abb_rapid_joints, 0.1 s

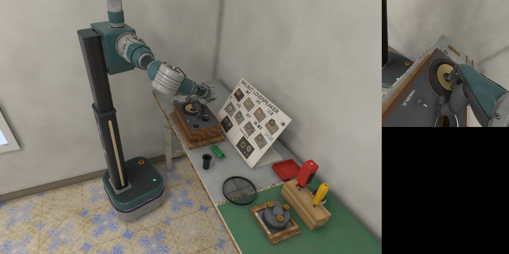R joints 65 98 -98 113 128 -47 -89, 310 -334 97, 1 5 -100, 23 97 5, 28, tips 18 17 107, 16 76 107, 6 43 74, -10 40 66, -21 39 60. Torso joints 772. Base. Camera -391 -1242 898, 47 63 -62, 82 -57 3
MoveAbsJ [65.2,97.9,-98.2,112.5,127.8,-47.2,-89.4], vmax, fine, tool0;
g_MoveTo 28.2;
Set_thumb [17.7,16.5,106.7];
Set_index [16.2,75.9,106.8];
Set_middle [6.1,43.5,74.0];
Set_ring [-9.6,40.4,65.9];
Set_little [-21.0,39.0,59.6];
Set_torso [771.7];
Set_base [0.0,0.0,0.0];

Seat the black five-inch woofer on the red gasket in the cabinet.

MoveAbsJ [65.2,97.7,-98.0,112.4,127.7,-47.3,-89.3], vmax, fine, tool0;
g_MoveTo 27.8;
Set_thumb [16.0,16.9,106.0];
Set_index [15.3,77.4,108.7];
Set_middle [6.1,43.5,74.6];
Set_ring [-9.7,40.8,66.3];
Set_little [-21.1,39.0,60.2];
Set_base [0.0,-0.1,0.0];
